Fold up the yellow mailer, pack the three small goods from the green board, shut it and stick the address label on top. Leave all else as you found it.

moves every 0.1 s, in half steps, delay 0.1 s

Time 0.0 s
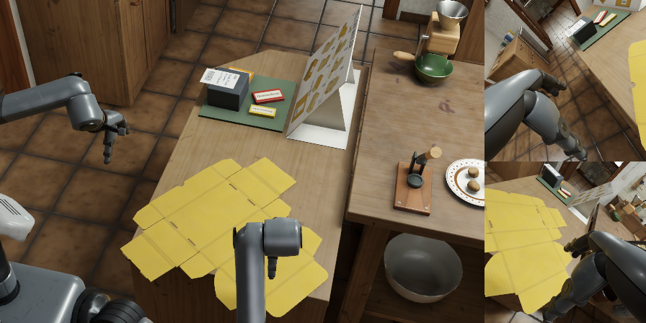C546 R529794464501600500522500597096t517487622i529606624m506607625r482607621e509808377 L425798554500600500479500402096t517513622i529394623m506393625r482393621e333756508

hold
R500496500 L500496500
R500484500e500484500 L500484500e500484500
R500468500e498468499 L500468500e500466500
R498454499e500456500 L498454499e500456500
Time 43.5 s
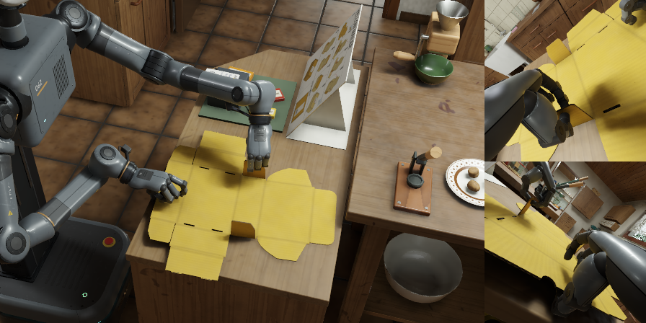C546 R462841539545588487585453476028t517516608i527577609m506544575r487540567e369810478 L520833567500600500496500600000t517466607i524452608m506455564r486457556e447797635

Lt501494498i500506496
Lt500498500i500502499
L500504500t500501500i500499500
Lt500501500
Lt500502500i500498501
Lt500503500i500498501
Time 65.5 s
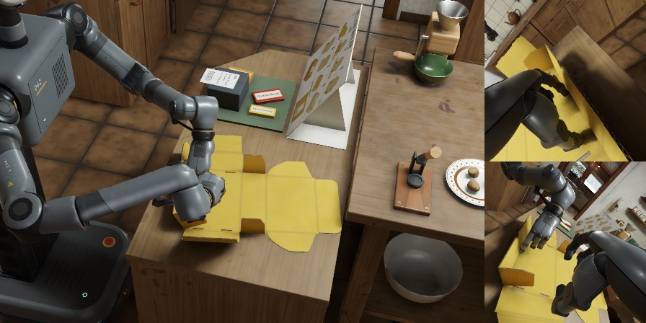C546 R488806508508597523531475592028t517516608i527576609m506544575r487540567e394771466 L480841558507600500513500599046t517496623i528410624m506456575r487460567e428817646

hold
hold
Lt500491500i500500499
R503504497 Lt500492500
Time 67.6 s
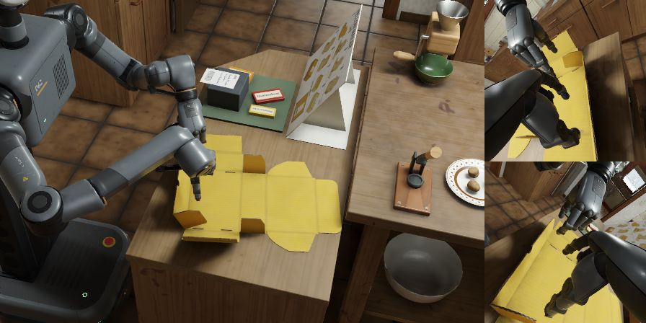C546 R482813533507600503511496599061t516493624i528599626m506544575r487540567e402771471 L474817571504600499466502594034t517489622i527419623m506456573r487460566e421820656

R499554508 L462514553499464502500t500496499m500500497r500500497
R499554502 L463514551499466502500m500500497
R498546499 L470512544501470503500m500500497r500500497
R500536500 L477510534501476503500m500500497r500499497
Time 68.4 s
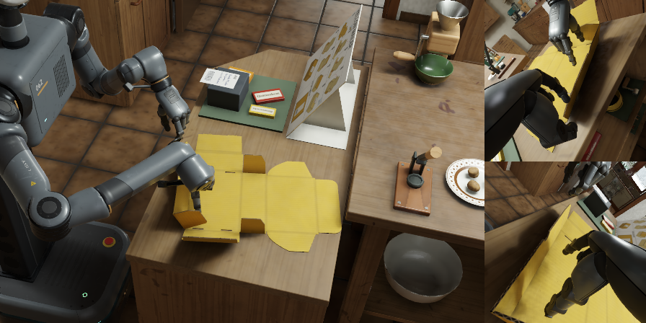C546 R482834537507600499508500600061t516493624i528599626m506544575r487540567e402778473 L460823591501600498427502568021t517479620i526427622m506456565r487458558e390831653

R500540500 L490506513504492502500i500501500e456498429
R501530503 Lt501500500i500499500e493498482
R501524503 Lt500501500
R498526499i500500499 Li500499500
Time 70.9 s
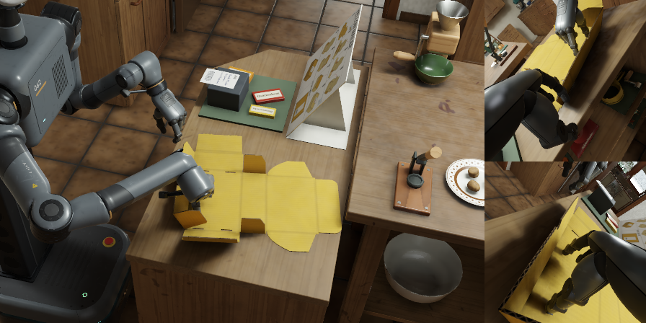C546 R482841537508600502508498600058t516497624i528598626m506545564r486543557e403782475 L458832596500600500423500564024t517481620i526426621m506455564r486457557e375833643

Rt501504501i500495501 L539522501500490500500e530496537
Rt501507501i500493501 L555486504500478500500e555498513
Rt501511501i499488501m500500499r500500499 L563476496500470500500e562502487
Rm500500498 L561482485499468502500e564500482
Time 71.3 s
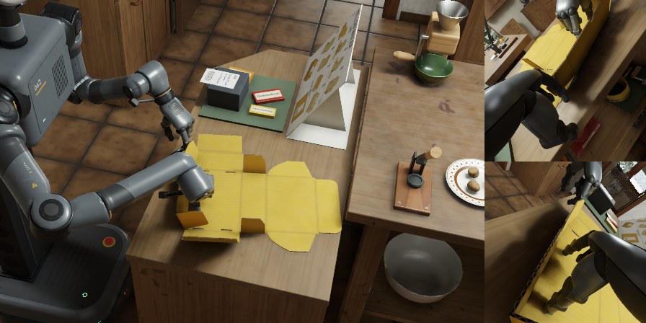C546 R482841537508600502508498600057t516497625i528597626m506545566r487542558e402782475 L463838597500600500420500560024t517481620i526426621m506455564r486457557e380832652

Rt501510501i500490501 L551486467499466502500e564498484
Rt501506501i500493501r500501499 L539488456500466500500i500499501e560496482
Rt501503501i500495501 L519486450500464500500e553494479
Rt501501500i500497500m500500501 L502484449500464500500e546492478
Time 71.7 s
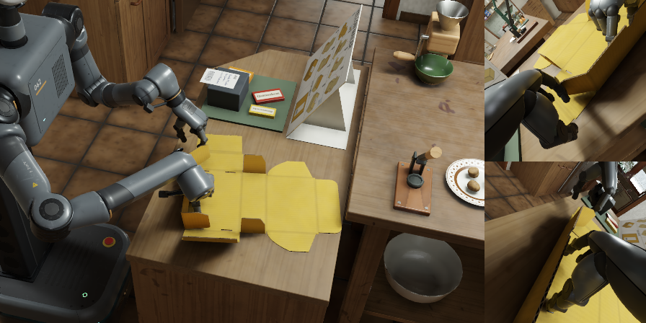C546 R482841537508600501508498600055t516499624i528596626m506545564r487542557e403781475 L475833591500600500406500535024t517481620i526427621m506455564r486457557e394831648

Rt501499500i500498500m500500502r500499502 L488484451500464500500t500499500i500501499e538492477
Rt501498500i500499500m500500503r500499503 L480486456499464502500t500498500i500502499e534494476
Rt501498500m500499504r500498504 L481490463499464502500e533492475
Rt501497499i500500501m500499504r500499503 L487494468500466500500e523494466
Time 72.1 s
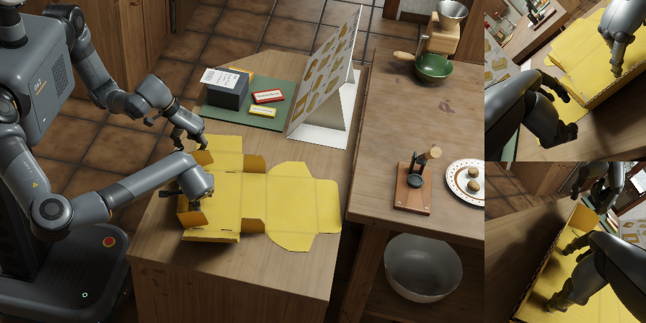C546 R482841538508600501508498600055t516499625i528596625m506544566r487542559e403781475 L473829581500600500400500508022t518480620i526428621m506455564r486457557e403830643

Rm500500503r500499503 L495496481500478500500i500499500e512498472
Ri500501500m500500503r500500503 L499500491t500501500e503500488
Rt501499500i500499500
Rt501498500m500500501
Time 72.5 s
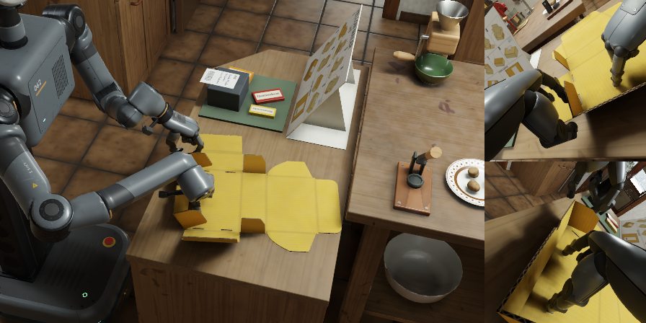C546 R482841537508600501508498600055t516498624i528597626m506544570r487541563e403782475 L471828577501600500400501490021t518479620i526428621m506455564r486457557e406829639

Rt501498500i500500499 Lt500503501i501497501m500500499r500499499
L506506492i501496501e507496503
L509512484500504500500t500502500i500498500e515494506
Rt501497499m500500501 L511514479502506501500e518494508
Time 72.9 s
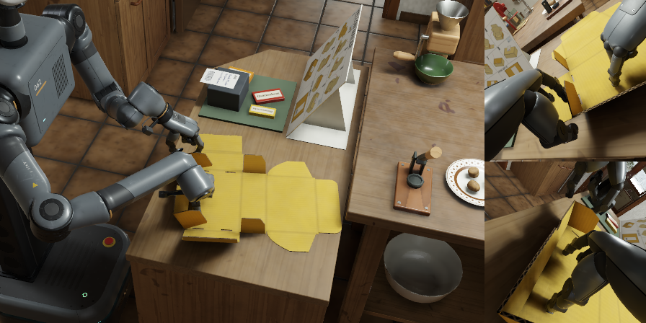C546 R482841537508600501508498600056t516498624i528597625m506544571r487541564e403781475 L471828576501600500400501491025t517482621i526426622m506455563r486457556e406829639

L511514479501506503500t500499500e519494506
Ri500501501r500499501 L511514479499506502500e514494502
Rm500500501 L511514481500506500500
L511514481500506500500m500500501r500501501
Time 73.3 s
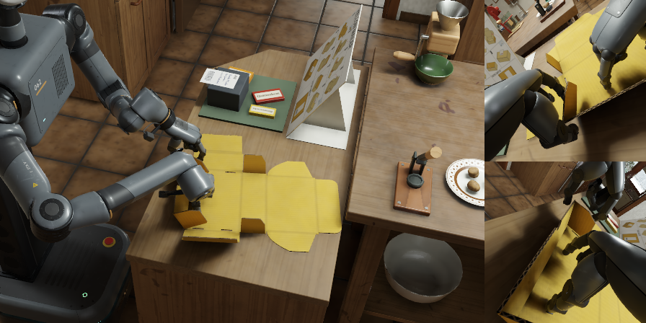C546 R482841537508600501508498600057t516497624i528597625m506544572r487541564e403781475 L472831572500600500400500495025t517482621i526425621m506455563r486456556e410827640

L511514479500506500500e515494504
L511512479500506500500e523490508
L510512482499506502500e518492508
L507510488e511496505
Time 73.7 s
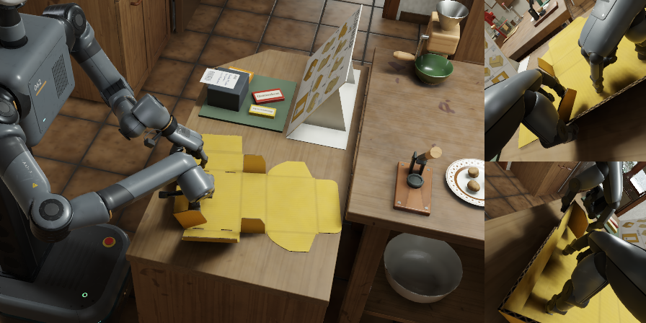C546 R482841537508600502508498600058t516496624i528597626m506544573r487540565e403781475 L474833569501600500400501499025t517482621i526425621m506455563r486457557e414826640

Rr500500501
hold
L504502500
hold
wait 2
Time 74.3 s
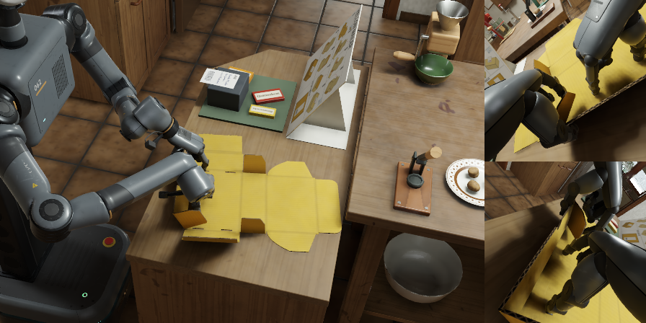C546 R482841537508600502508498600058t516496624i528597626m506544573r487540566e403782475 L474834567500600500400500501025t517482621i526425621m506455564r486457557e415825641

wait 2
L504498500
L504486500
L504472502
L503458503
L507460514500508500500
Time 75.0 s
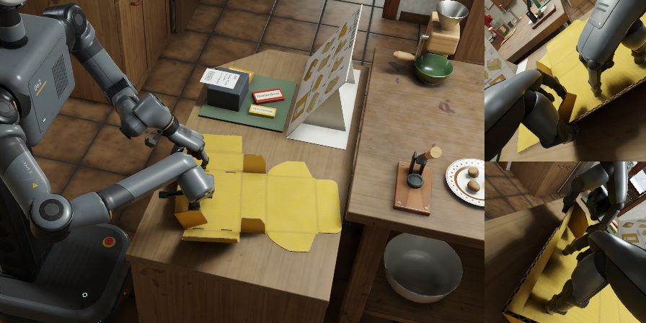C546 R482841537508600502508498600058t516496624i528597626m506544573r487540566e403782475 L475832567500600500400500501026t517482621i526425621m506455564r486457557e416825640

L518478529499522497500
L523494543499532497500
L526500546498536499500t500501500i500499501
L526502546496536498500t499500500i500500501
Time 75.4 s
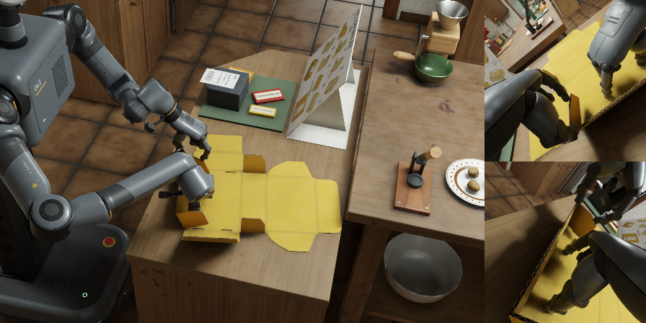C546 R482841537508600501508498600058t516496624i528598626m506544573r487540566e403782475 L476825571502600499401502512026t518483621i526425621m506455564r486457557e417824645

L525502543497536497500t500499499
L524500545497536497500t500499500i500501500
L524500545497534497500t499513500i501490497m500501508r500502507
L524502545499534497500t500509495i501495490m500501511r500502510
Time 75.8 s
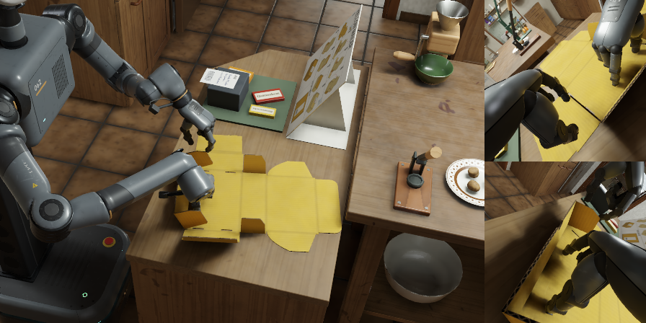C546 R482841537508600502508498600058t516496624i528597626m506544573r487540566e403782475 L481824582503600497409504541026t517482621i526425622m506455564r486457557e414823658

L527500544499536497500t500500487i500501488e495480552
L527500544497536497500t500493487i500501493
L524502545497534497500t500498494i500503496r500500501
L520506539498528499500t500501500i500499500
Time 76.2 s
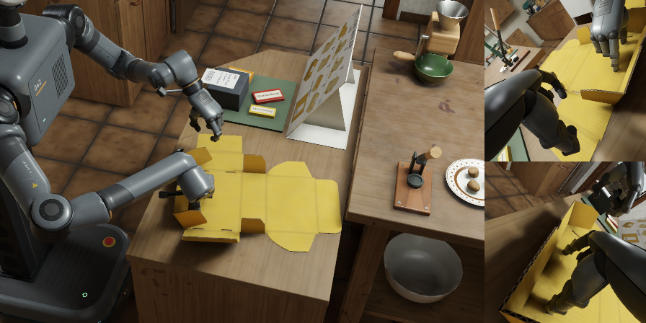C546 R482841537508600502508498600058t516496624i528597626m506544573r487540566e403781475 L486824592504600494424507564030t517485610i527422611m506456574r487459566e412819669

L514504519500516500500t500498501i500504498m500500499r500500499
Lt500498498i500501499m500500501r500501500
Lt500499500i500501500m500500501
R503502499500500500500 Lt501495498i500504499m500500498r500500498
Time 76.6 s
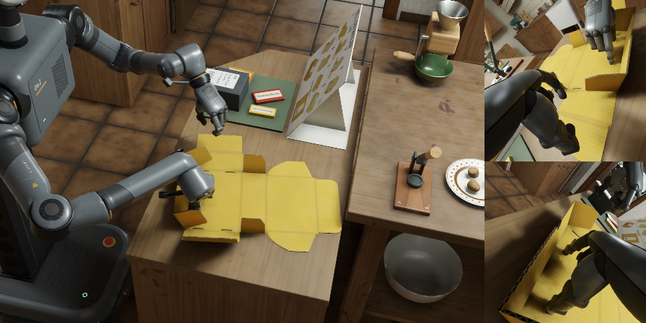C546 R482841537508600502508498600058t516496624i528597626m506544573r487540566e402782475 L488824597504600493433508574027t517484609i527425609m506456574r487460566e412816674

Lt501492498i500507498r500500497
Lm500500497r500500497
Lt500495499i500504499m500500497r500500497
Lm500500497r500500497
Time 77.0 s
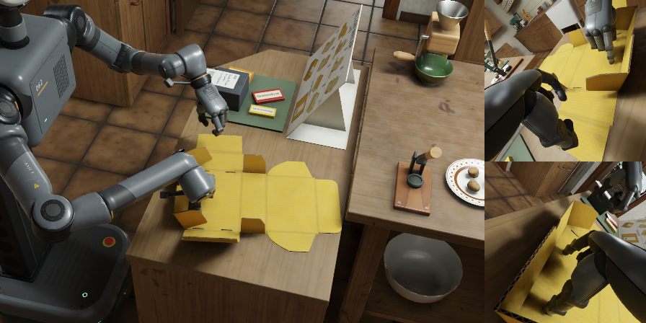C546 R483841537507600502508497600059t517495623i528598626m506544573r487540566e403782475 L489825597504600493433507574018t518477607i526430607m506456572r487460564e412817673

Lt499506501i500496502m500501500r500500499
Lt499508501i501492502m500500505r500500505
hold
hold
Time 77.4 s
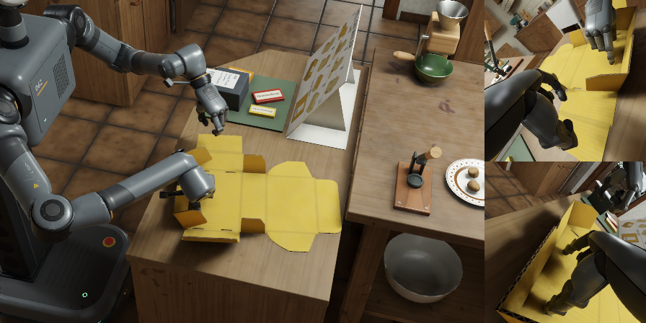C546 R482841537508600502508498600060t517495623i528598626m506544573r487540566e402782475 L489825597504600493433508574021t517480608i526427609m506457572r487460563e412816673

R498508499 L504510515498516499500i500499500
R496512498497500501500 L508522532499530497500
R496518498 L511526540499534497500
R494522498497500503500i500499500 L510528537496536498500
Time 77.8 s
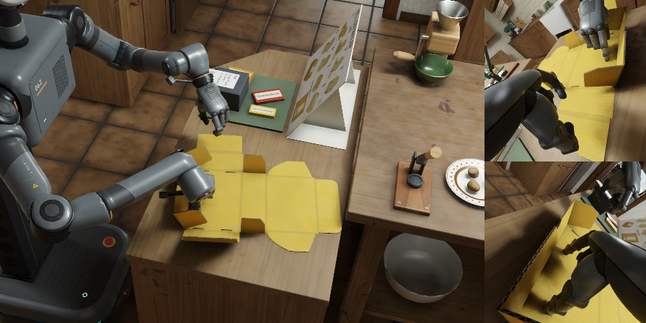C546 R482841537508600501508498600060t517495623i528599626m506544573r487540566e402781475 L489827600504600492442508581026t517483608i527424609m506456575r487460567e411815676

R494524498 L509534530497536497500
L508540523497534497500
L506544522497534497500
L505542519499534497500
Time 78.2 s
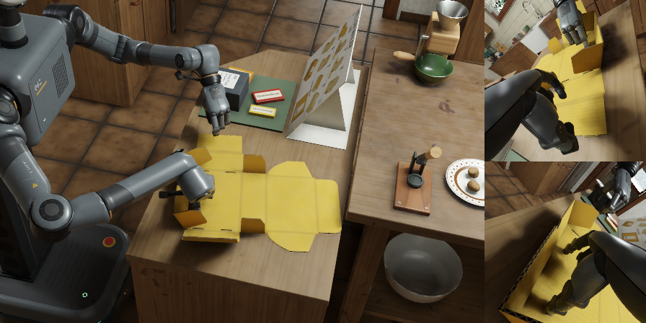C546 R482841537508600501508498600060t516495623i528600625m506544573r487540566e402782475 L491834607503599489465512593026t517483608i527424609m506456575r487460567e411813680

L504526511500522500500
hold
L503502499
hold
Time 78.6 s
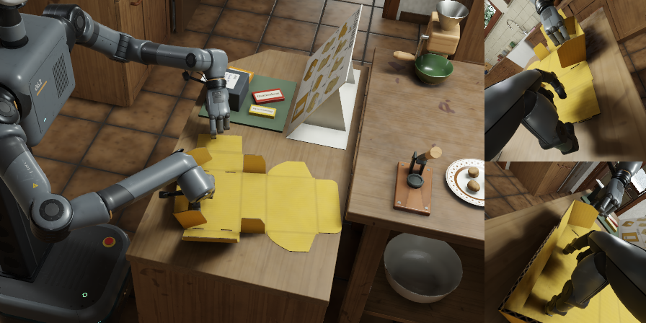C546 R482841537507600501508498600060t516495623i528599625m506544573r487540566e402782475 L491839610502599487481513597026t517483608i527424609m506456575r487460567e412812680

hold
hold
L500502500
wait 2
L503502499
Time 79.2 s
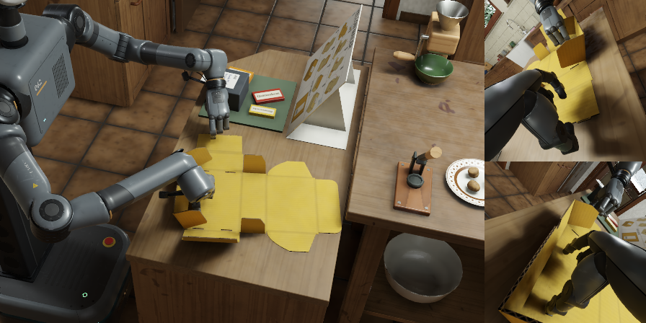C546 R482841537508600501509498600060t516495623i528600625m506544573r487540566e402782475 L491839610502599488481513597026t517483608i527424609m506456575r487460567e412812680

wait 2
L503502499500494500500
L504504500500490500500
L503518497500492500500
L502532494
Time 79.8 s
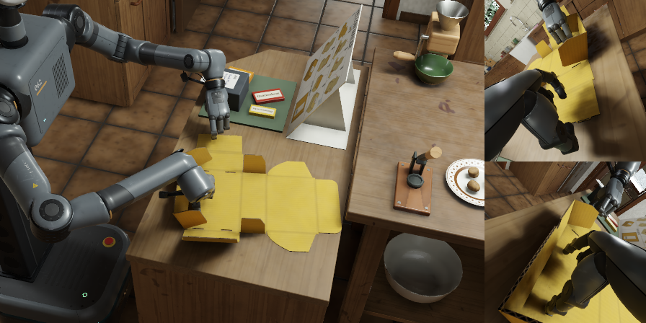C546 R482841537508600501509498600060t516495623i528600625m506544573r487540566e402782475 L491840610503599488477513596026t517483608i527424609m506456575r487460567e411812681

L502536496
L503532499
L503520499
Lt500501501
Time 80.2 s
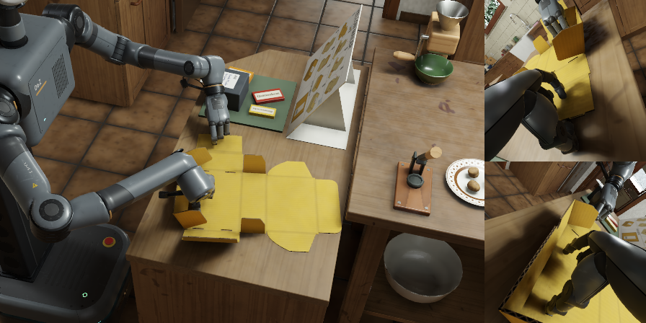C546 R482841537508600501509498600060t516495623i528600625m506544573r487540566e402782475 L491845609504599488476513596026t517482607i527424609m506456575r487460567e409814680

hold
Lt500502501
L502514496
L501510487
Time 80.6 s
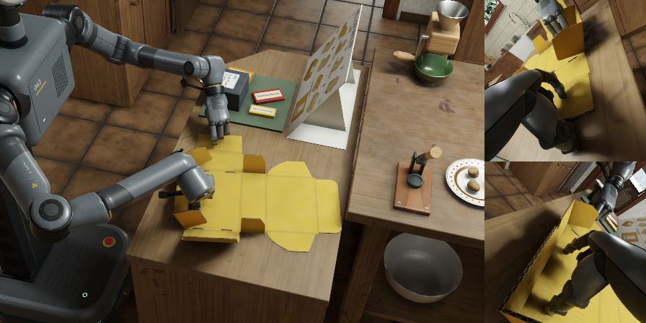C546 R482841537508600501509498600060t516495623i528600625m506544573r487540566e402782475 L491845609504599489476512596026t517483607i527424609m506456575r487460567e410813680

L500506480t500502501
L500506480t500501501
L500506485496500500500
L499504491486500498500
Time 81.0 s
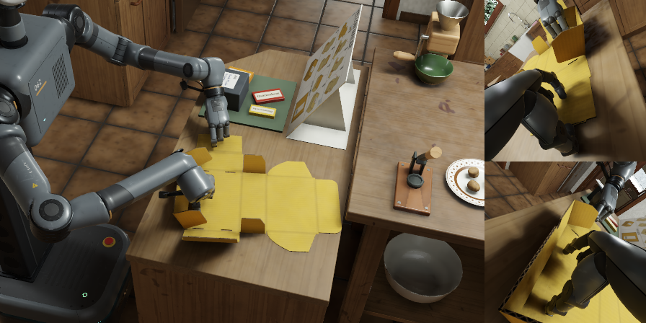C546 R482841537508600501509498600060t516495623i528600625m506544573r487540566e402782475 L491845607503599489476512596028t517485608i527424609m506456575r487460567e410814679

L500500496474500495500
L501500498470500494500t501498500
L503500499473500493500t502498500
L503498499478500495500t502497500
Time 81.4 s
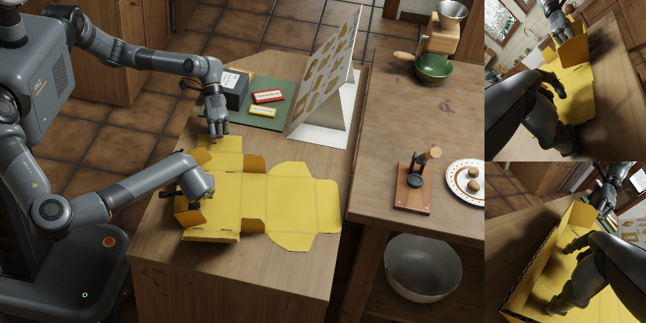C546 R482841537508600501509498600060t516495623i528599625m506544573r487540566e402782475 L491843607507596473477528593029t516485608i527424609m506456575r487460567e406816679

L501494498484500497500
L500490496487500499500
L501484492492500499500t501497499
L502476486494500499500
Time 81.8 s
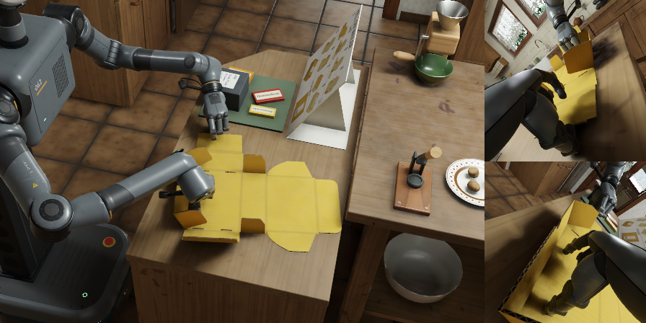C546 R482841537507600501508498600060t516495623i528599625m506544573r487540566e402782475 L491841607509592463478538590029t517485608i527424609m506456575r487460567e402818678

L500470480494500499500t502496499
L498474469502500501500
L498482458512500503500t502496499
L498480454509500504500
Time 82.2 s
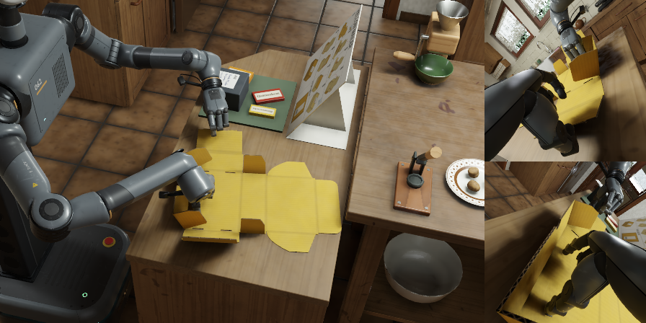C546 R482841537507600502508498600060t517494623i528598626m506544573r487540566e402782475 L491835604510593464477537590028t516485608i527424609m506456575r487460567e404817678

R498524499 L497472455t503495499
L495458446
R498524499493500501500 L495444435
R498524499 L496436429t503497500e541498470
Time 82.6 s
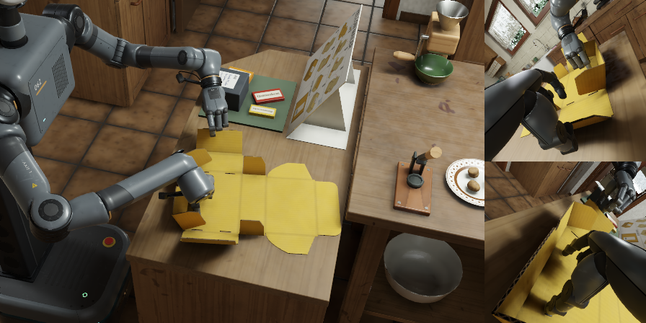C546 R482841537507600502508497600059t517495623i528596626m506544573r487540566e402782475 L490827595509594467477534591026t517482607i527424609m506456575r487460567e410815677

L496438424e544498462
L495452415t501499501
R499524502 L498466414
L497482411t501500500
